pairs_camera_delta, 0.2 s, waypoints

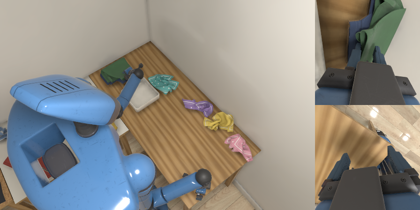R 232 459 1450, 6 52 85, -21 84 -50, 94. L -228 -220 1921, -45 -9 89, -49 -80 -33, 32. Base. Camera 2378, -5 -52 -85

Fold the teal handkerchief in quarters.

R: position x=+0 y=+0 z=+0 | L: position x=+7 y=+4 z=-8 rotation rx=-1.8 ry=+1.4 rz=-0.8 | base forward=+0 left=+0 turn_left=+0.0
